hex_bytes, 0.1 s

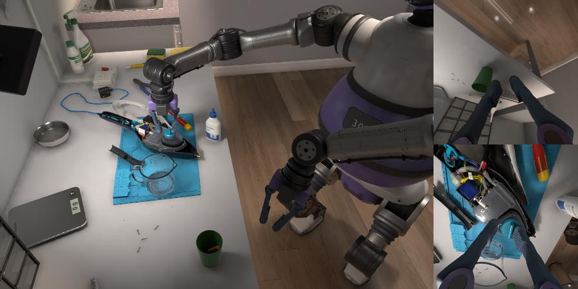R -173 685 799, -2 100 -1, 100 2 2, 30. L 121 650 422, -34 91 -25, 85 19 -49, 17. Camera 800, -1 69 72, 100 1 0

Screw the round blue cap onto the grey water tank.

80B8197688077F67FF4D37FB7F97FD8008008006EB
